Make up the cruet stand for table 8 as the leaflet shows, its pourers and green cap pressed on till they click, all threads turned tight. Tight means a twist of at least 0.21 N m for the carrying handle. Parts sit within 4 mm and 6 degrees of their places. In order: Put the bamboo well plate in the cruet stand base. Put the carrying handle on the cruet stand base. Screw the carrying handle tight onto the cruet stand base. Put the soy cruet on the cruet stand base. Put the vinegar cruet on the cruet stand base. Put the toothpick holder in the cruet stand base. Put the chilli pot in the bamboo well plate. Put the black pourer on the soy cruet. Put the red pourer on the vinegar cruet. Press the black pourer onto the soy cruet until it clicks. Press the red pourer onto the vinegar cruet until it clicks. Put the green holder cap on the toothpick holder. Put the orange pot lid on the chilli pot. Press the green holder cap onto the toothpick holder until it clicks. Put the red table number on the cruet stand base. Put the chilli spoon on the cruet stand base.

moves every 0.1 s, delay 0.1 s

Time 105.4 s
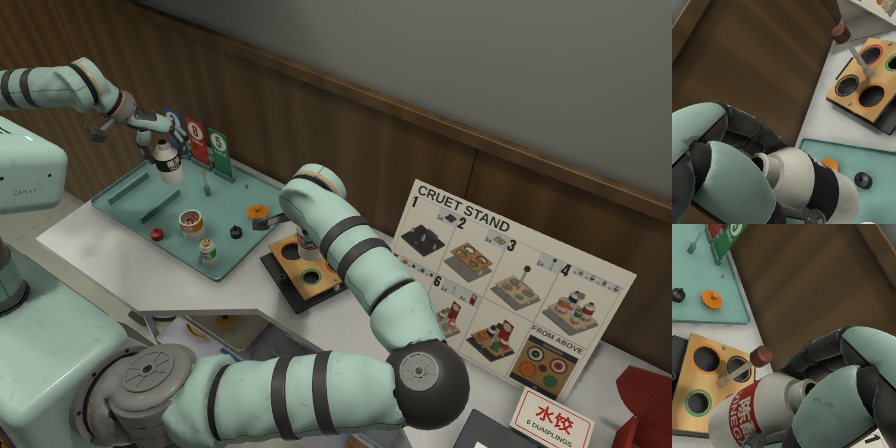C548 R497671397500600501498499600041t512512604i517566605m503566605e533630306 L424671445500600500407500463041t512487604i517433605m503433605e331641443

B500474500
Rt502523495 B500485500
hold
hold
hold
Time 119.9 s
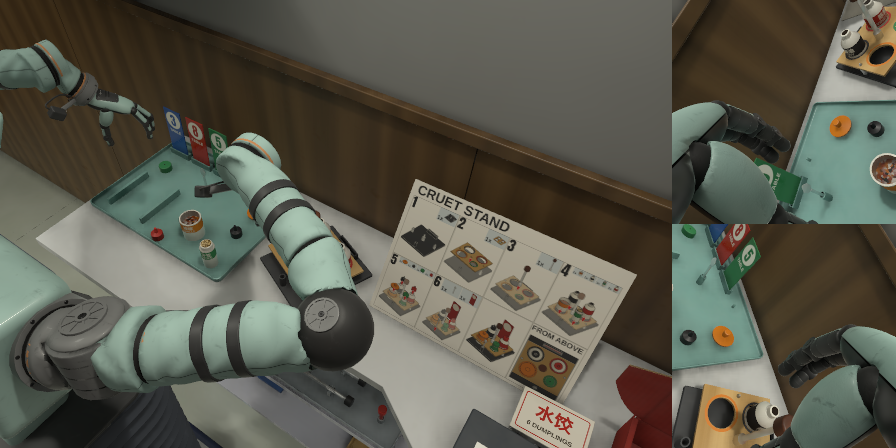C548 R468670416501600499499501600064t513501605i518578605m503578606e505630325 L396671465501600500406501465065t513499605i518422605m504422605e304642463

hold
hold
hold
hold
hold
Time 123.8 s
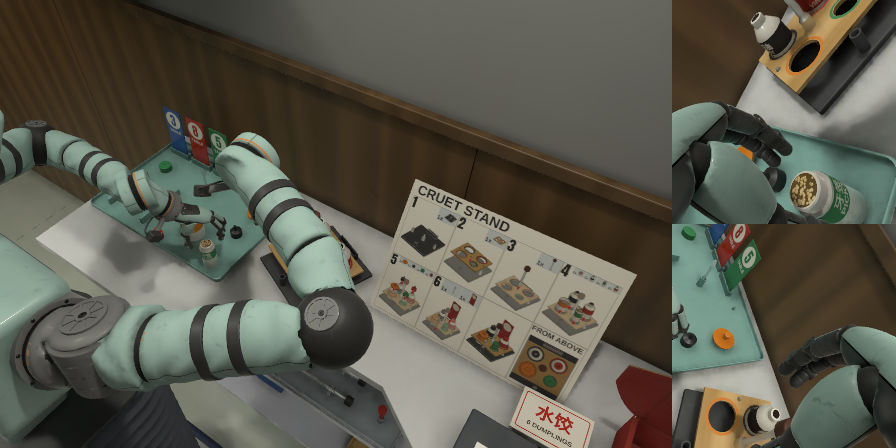C548 R469671416500600500499500600064t513501605i518578605m503578606e503630326 L431723438500600500410500456055t513495605i518427605m504427605e345678465

L499513499
L499506499
hold
hold
Rt500497500i500503500m500504500 Lt500497500i500502500m500503500
Rt500496500i500504500 Lt500492500i500508500m500508500
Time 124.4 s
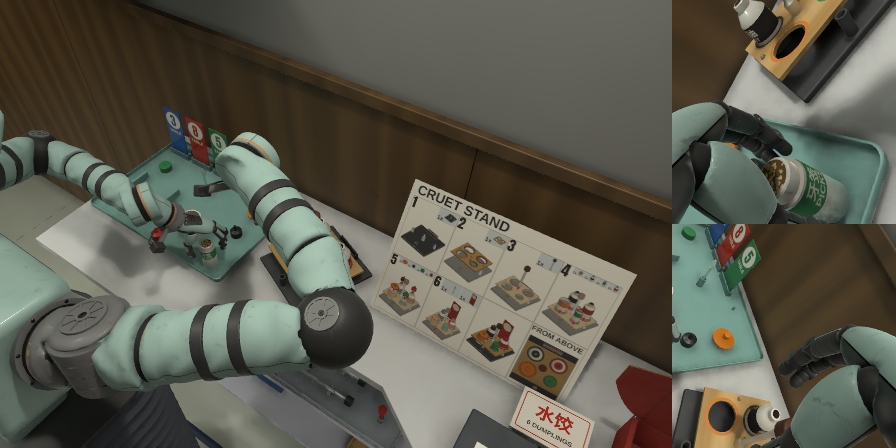C548 R469670416500600500499500600065t513501605i518578605m503578606e503630326 L431730438500600500410500456055t513494605i518427605m504427605e345682464

Lt500488500i500512500m500512500
Lt500489500i500512500m500512500
Lt500490500i500505500m500506500
Lt500497500i500506500m500505500
Lt500499499i500503499m500502499
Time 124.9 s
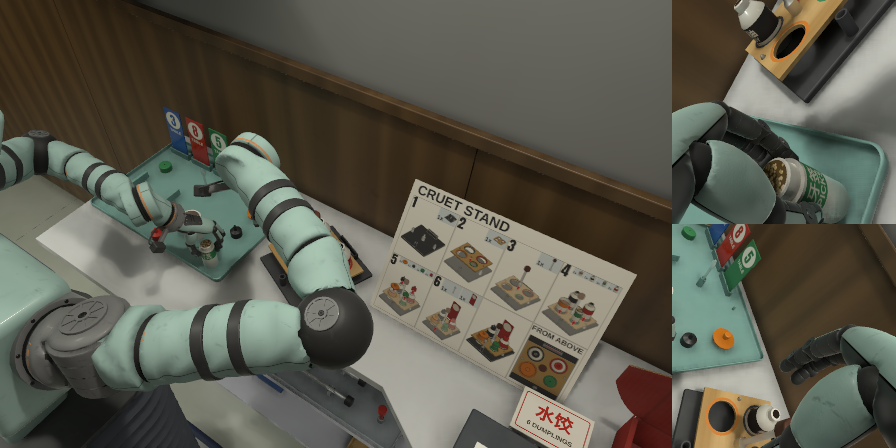C548 R469671416500600500499500600072t512497605i518582605m503581606e503630326 L431730438500600500410500456030t513482605i518440606m504440606e345682464

Lt500495498i500506498m500503498
L499499500t500488497i500507498m500504498
Lm500503499
R497499501 L499496500t501490498
R491504506 L499487500t501492499i499505500
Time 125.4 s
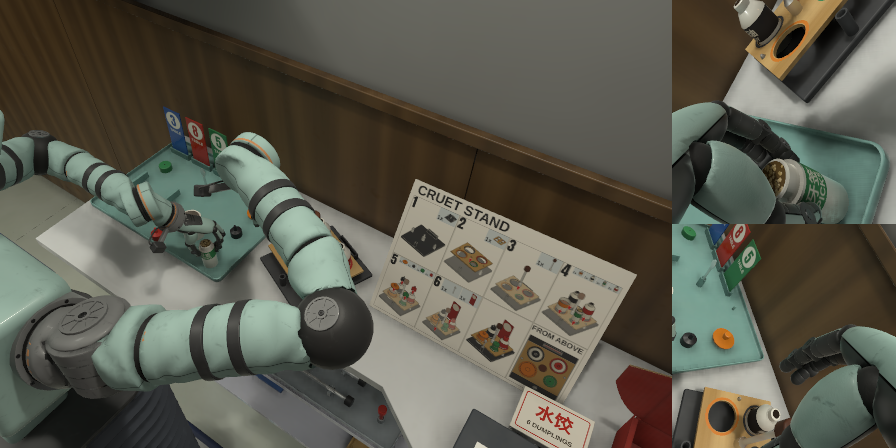C548 R468671416500600500499500600072t512497605i518582605m503581606e503630327 L431730438500600500410500456028t513482604i518442605m504441605e345682464

R483510513500501500500 L498476500i499505499
R475517521 L494465503
R469522526500501500500 L489459507500501500500t501491498
R465523529 L481458514t501489498i500506498m500504499
R464524529501502500500 L474460519500502500500t501488497i500507498
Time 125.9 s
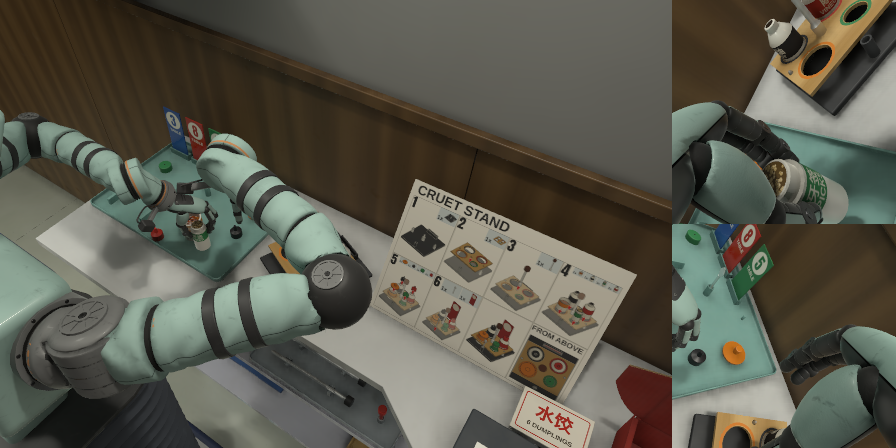C548 R457680426500600499500501600072t512497605i518582605m503581606e503634342 L428714440500600500410500456028t513482604i517442605m503441605e343673467

R464524529 L471462521500502500500t501488498
R464524529501501499500 L470462521500502500500
R465524528501501500500 L471461521500502500500
R466524528501502500500 L471461521500502501500
R466524529 L471462521500502501500
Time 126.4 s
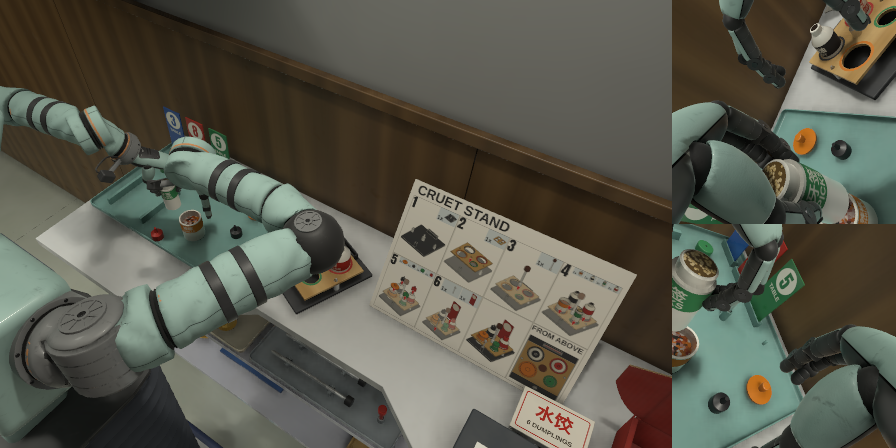C548 R436695444500600499504501600072t512497605i518582605m503582606e493644373 L411691453500600500408500460028t513482604i518442605m503441605e320653471

R466524529501501500500 L472462521500502500500
R466524528501502500500 L473463521500502500500
R468526527 L474465519
R476529521501501500500 L479472514500501500500
R485532512 L486480509
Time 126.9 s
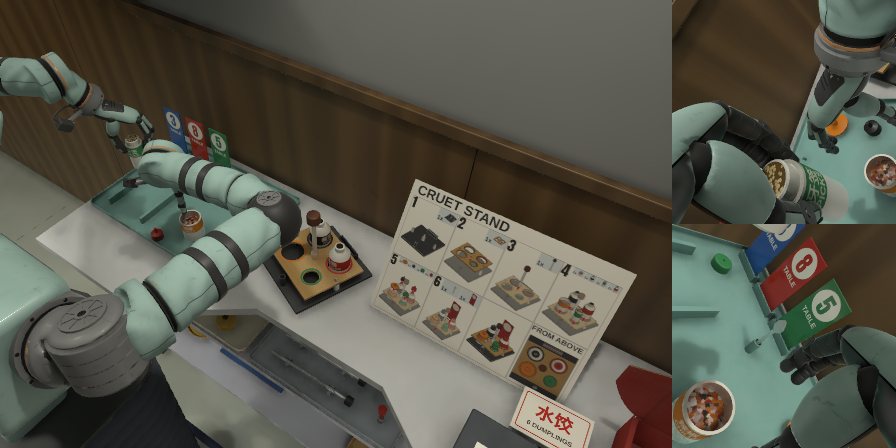C548 R419710459501600499506501600072t512497605i518582605m503582606e476655391 L396673464501600500407501463028t513482604i518442605m503441605e302641465

R493529505 L495489504
R499523500
R501512498
hold
hold
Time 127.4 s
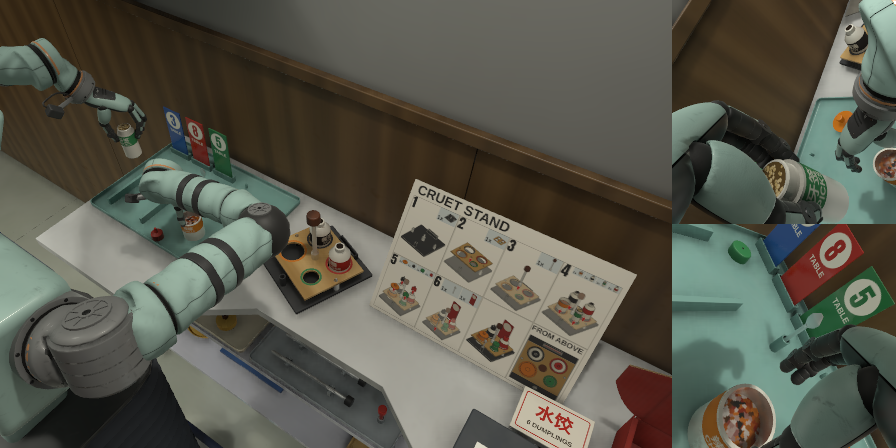C548 R417721461500600500506500600072t512497605i518582605m503582606e473663392 L395671465500600500407500463028t513482604i518442605m503441605e300640464

R500498499
hold
hold
hold
R501499499 L502499497
hold
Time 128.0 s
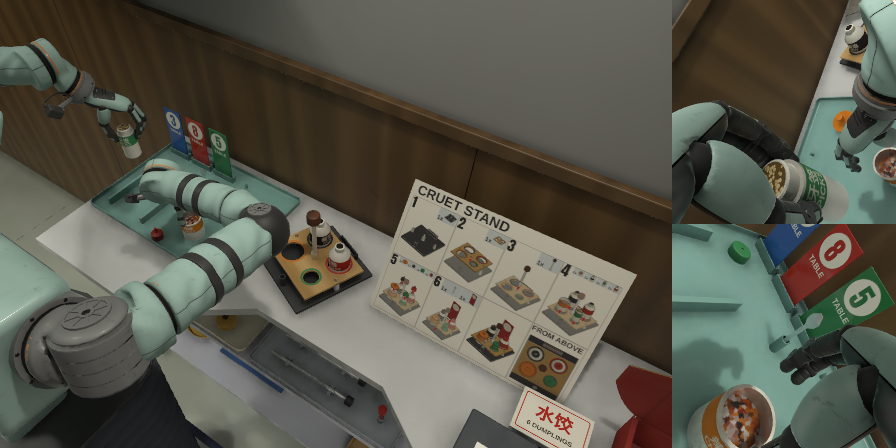C548 R417721461500600500506500600072t512497605i518582605m503582606e473663391 L395671465500600500407501463028t513482604i518442605m503441605e300640464

hold
hold
R499504498
R498510498
R498514498
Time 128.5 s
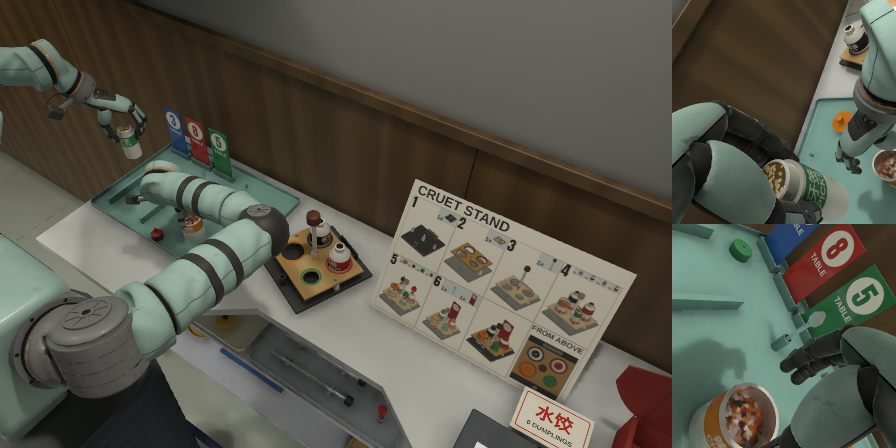C548 R417723461500600500506500600072t512497605i518582605m503582606e473664391 L395671465500600500407501463028t513482604i518442605m503441605e301640464

R499515498
R500513499
R500509499e498504500
R500504498
hold
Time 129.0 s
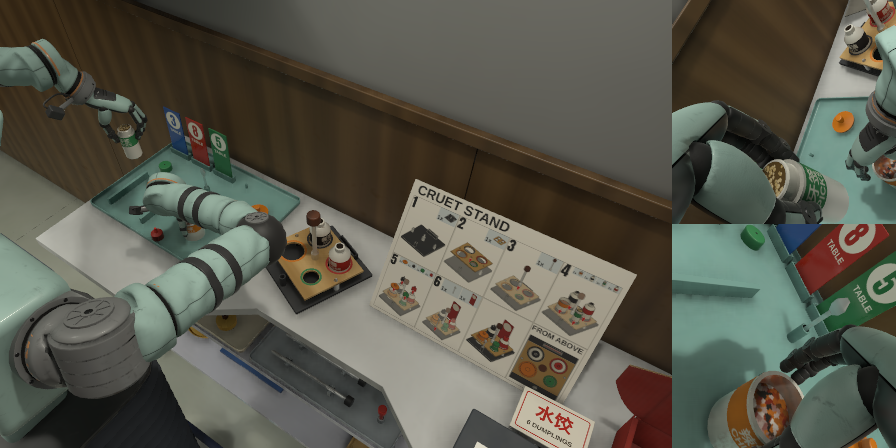C548 R416730461500600500506500600072t512497605i518582605m503582606e472668391 L395671465500600500407501463028t513482604i518442605m503441605e301640464

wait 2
Rt500505500i500495500m500495500
Rt500510500i500489500m500490500
Rt500511500i500489500m500489500
Rt500510500i500489500m500488500
Rt500508500i500495500m500495500
